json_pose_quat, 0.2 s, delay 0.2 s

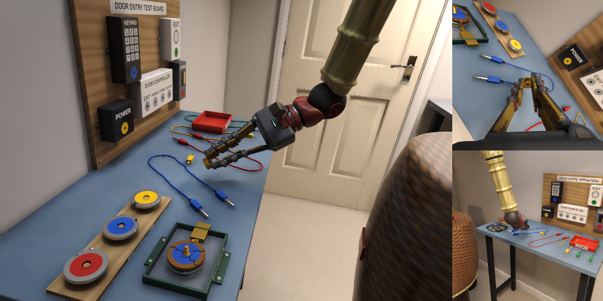R 526 -90 69, 74 44 -52, 68 -43 60, 16. Camera 286 455 372, 33 -84 -43, -91 -40 7
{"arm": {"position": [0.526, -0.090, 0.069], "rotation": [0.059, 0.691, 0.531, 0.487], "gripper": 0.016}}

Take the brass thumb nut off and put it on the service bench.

{"arm": {"position": [0.540, -0.121, 0.059], "rotation": [-0.076, 0.753, 0.320, 0.570], "gripper": 0.013}}
